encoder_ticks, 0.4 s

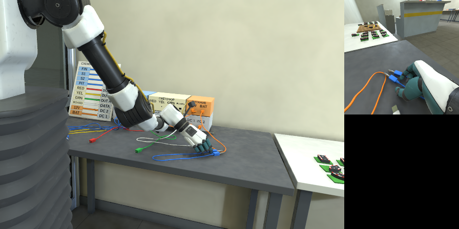R joints 14 29 54 -21 -83 159, 343 -653 19, 28 -54 -79, -89 -46 0, 12, tips 15 28 124, 15 67 125, 6 43 75, -10 40 66, -21 39 59. Torso joints 417. Base. Camera -631 -397 395, 97 -9 -23, -8 -99 6
2209,2383,2664,1807,1099,3862,12,15,28,124,15,67,125,6,43,75,-10,40,66,-21,39,59,417,0,0,2048

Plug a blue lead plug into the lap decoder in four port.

2246,2395,2580,1804,1156,3861,13,15,27,124,15,67,126,7,43,74,-10,40,67,-21,39,59,417,0,0,2048
